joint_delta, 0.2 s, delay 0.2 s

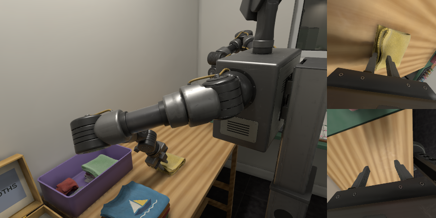R joints 113 53 -124 137 -69 -4 75, 380 -338 181, 4 0 -100, -100 -7 -4, 70. L joints 74 44 -111 120 -36 -17 -24, 391 141 41, 4 -50 -87, 6 -86 50, 27. Torso joints 763. Base. Camera -161 784 662, 59 -71 -37, -78 -63 -4

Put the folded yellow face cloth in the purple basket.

R500500500500500500500500 L547491491526425491567503
